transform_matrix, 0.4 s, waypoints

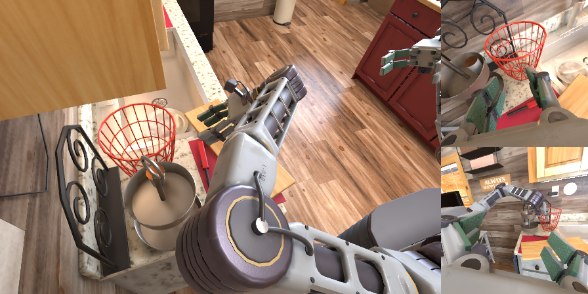R 463 -57 371, -28 96 -7, 89 23 -41, 112. L 537 462 238, 22 76 -62, 96 -27 1, 53. Camera 122 589 742, 55 -22 -81, -33 -94 4
right matrix: 0.374 0.885 -0.277 0.463 0.175 0.226 0.958 -0.057 0.911 -0.406 -0.070 0.371; gripper: 0.112
left matrix: 0.156 0.963 0.218 0.537 0.596 -0.268 0.757 0.462 0.788 0.012 -0.616 0.238; gripper: 0.053

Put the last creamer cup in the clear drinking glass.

right matrix: 0.372 0.886 -0.277 0.463 0.174 0.226 0.958 -0.057 0.912 -0.405 -0.070 0.371
left matrix: -0.132 0.974 -0.182 0.472 0.517 0.225 0.826 0.571 0.846 0.015 -0.533 0.274
